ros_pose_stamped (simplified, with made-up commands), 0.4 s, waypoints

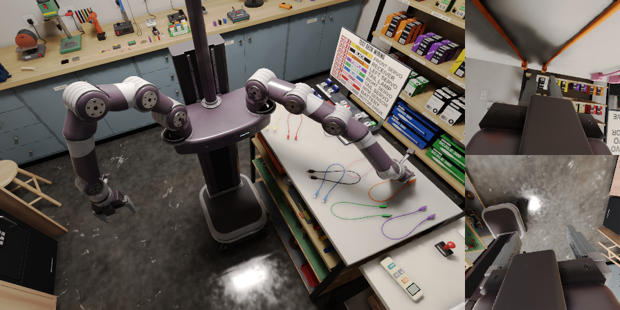R 239 -499 121, 0 0 -100, 0 -100 0, 94. L 491 683 40, -6 80 -59, -100 -7 1, 24. Base. Camera 818 -180 978, -61 17 -78, 36 93 -8
right_pose: {position: {x: 0.2388, y: -0.4987, z: 0.1207}, orientation: {x: -1.000, y: 0.000, z: 0.001, w: 0.001}}
right_gripper: {position: 0.0940}
left_pose: {position: {x: 0.4910, y: 0.6834, z: 0.0400}, orientation: {x: -0.652, y: 0.610, z: 0.331, w: 0.305}}
left_gripper: {position: 0.0242}
base: {forward: 0.0000, left: 0.0000, turn_left: 0.000}

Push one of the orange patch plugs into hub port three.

right_pose: {position: {x: 0.2384, y: -0.4993, z: 0.1204}, orientation: {x: -1.000, y: 0.000, z: 0.001, w: 0.001}}
left_pose: {position: {x: 0.4899, y: 0.6832, z: 0.0132}, orientation: {x: -0.650, y: 0.612, z: 0.330, w: 0.306}}
base: {forward: 0.0002, left: 0.0001, turn_left: 0.000}
